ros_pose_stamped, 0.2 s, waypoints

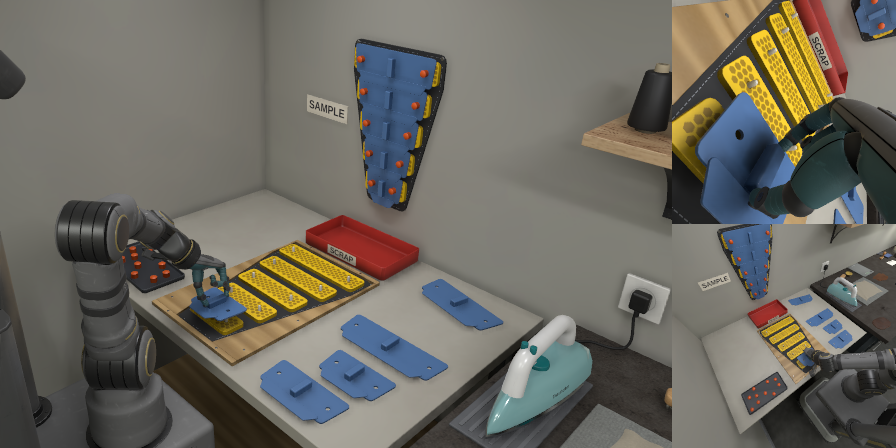R 345 118 62, 0 -28 -96, 100 -2 1, 28, tips 13 11 105, 13 65 105, 5 38 53. Base. Camera -320 -827 809, 66 60 -44, 69 -73 4
pose: {position: {x: 0.3454, y: 0.1185, z: 0.0621}, orientation: {x: 0.708, y: 0.693, z: -0.097, w: 0.099}}
gripper: {position: 0.0276}
thumb: {thumb_x: 0.0126, thumb_y: 0.0114, thumb_z: 0.1046}
index: {index_x: 0.0130, index_y: 0.0653, index_z: 0.1055}
middle: {middle_x: 0.0052, middle_y: 0.0380, middle_z: 0.0527}
base: {forward: 0.0000, left: 0.0000, turn_left: 0.000}

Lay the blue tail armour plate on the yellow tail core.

pose: {position: {x: 0.3420, y: 0.1213, z: 0.0616}, orientation: {x: 0.708, y: 0.692, z: -0.099, w: 0.096}}
gripper: {position: 0.0122}
thumb: {thumb_x: 0.0128, thumb_y: 0.0216, thumb_z: 0.1036}
index: {index_x: 0.0130, index_y: 0.0555, index_z: 0.1043}
middle: {middle_x: 0.0052, middle_y: 0.0380, middle_z: 0.0526}
